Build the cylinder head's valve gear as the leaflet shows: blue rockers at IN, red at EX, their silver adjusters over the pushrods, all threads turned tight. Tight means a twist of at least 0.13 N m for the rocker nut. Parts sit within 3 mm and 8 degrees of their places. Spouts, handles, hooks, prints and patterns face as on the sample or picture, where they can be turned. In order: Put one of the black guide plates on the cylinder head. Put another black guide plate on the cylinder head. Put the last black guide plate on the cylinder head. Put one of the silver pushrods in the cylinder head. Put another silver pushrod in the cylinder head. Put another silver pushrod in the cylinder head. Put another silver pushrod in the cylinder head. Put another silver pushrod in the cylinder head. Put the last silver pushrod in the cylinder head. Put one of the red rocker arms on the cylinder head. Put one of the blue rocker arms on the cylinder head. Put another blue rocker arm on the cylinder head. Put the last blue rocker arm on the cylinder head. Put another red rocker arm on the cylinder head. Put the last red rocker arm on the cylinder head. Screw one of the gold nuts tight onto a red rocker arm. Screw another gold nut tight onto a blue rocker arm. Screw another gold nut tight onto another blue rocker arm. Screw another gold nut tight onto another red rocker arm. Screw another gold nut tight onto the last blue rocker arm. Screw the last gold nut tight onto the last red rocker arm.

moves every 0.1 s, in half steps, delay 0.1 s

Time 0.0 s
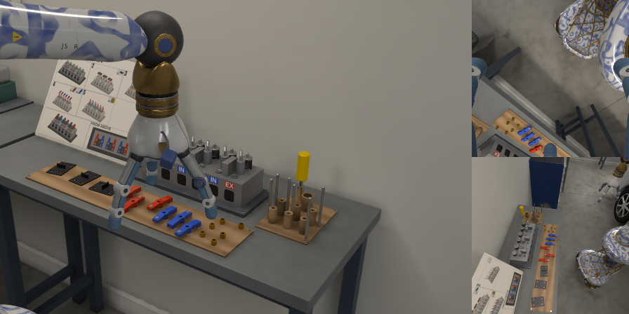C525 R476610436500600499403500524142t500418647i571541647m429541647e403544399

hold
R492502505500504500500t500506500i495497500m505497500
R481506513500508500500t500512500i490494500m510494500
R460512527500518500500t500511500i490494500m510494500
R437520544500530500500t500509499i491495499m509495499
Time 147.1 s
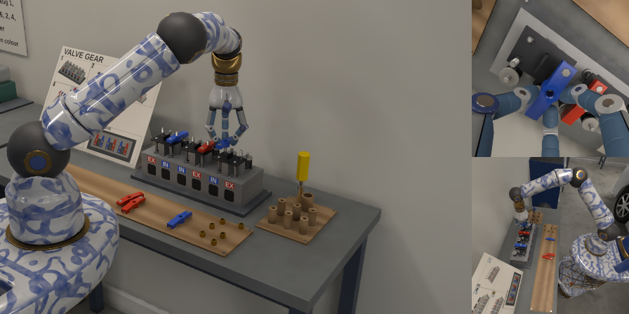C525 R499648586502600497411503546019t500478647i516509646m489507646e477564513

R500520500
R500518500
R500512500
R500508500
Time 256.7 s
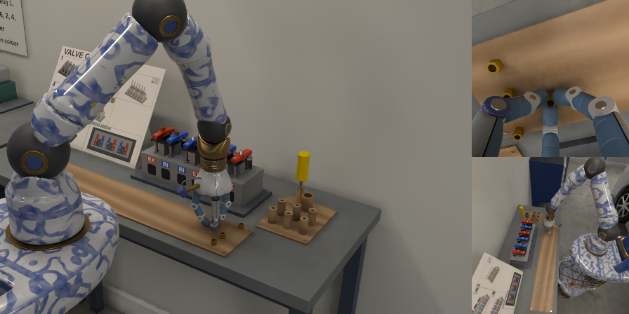C525 R492680538500600500480500598007t500489646i510506646m491506647e468549499

R492450533500458500500
R486440551498434500500
R481432571500410500500
R478432581500398502500
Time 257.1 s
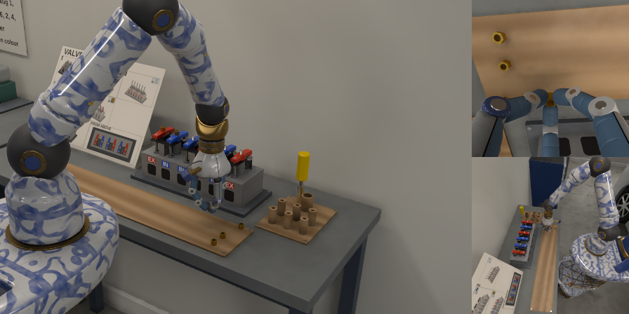C525 R490668547500600499444501583007t500489646i510506646m491506647e464546498

R476436585500394502500
R476440587500392500500e521518510
R476442587500392500500
R478448585500392502500
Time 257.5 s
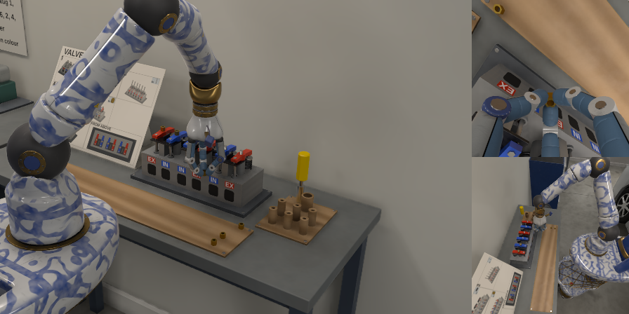C525 R485654565500600499401500515007t500489646i510506646m491506647e468549500

R476452587502390502500
R476458587502394500500
R478466581500400500500
R481480571500412500500
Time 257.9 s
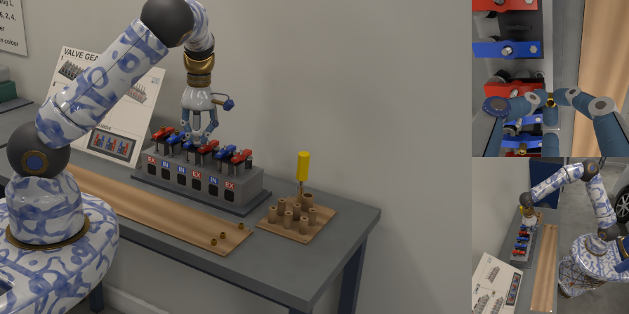C525 R480644584500600499422499438007t500489646i510506646m491506647e473557510

R484494557502428500500
R487506539502448500500
R494516522500470500500
R497516510500488500500
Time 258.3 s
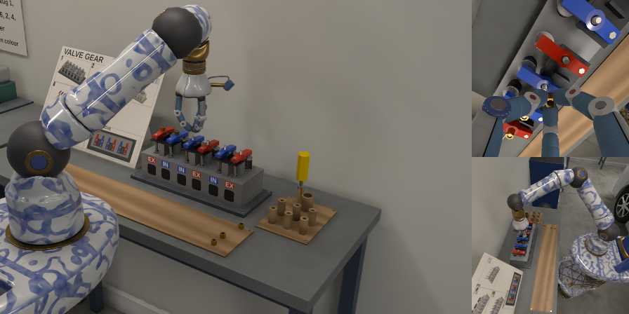C525 R477643596500600499460499408007t500489646i510506646m491506647e475564517

hold
R500502498502500500500
hold
hold
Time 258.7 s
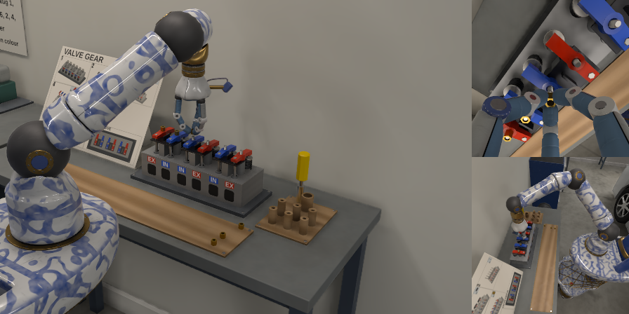C525 R477645596500600500463500407007t500489646i510506646m491506647e476564517

R500502500
R500506500500500502500
R500510500
R500512500
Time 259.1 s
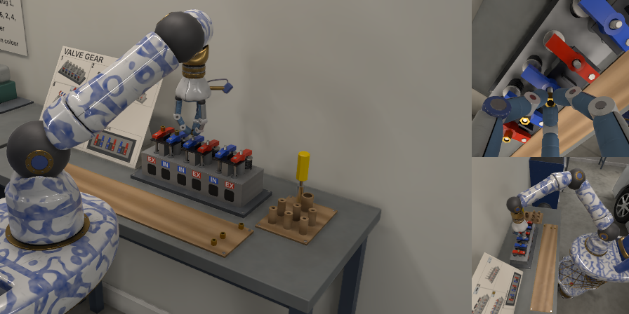C525 R477646596499600500463499407007t500489646i510506646m491506647e476565518

R500512500e508512501
R500512500
hold
hold
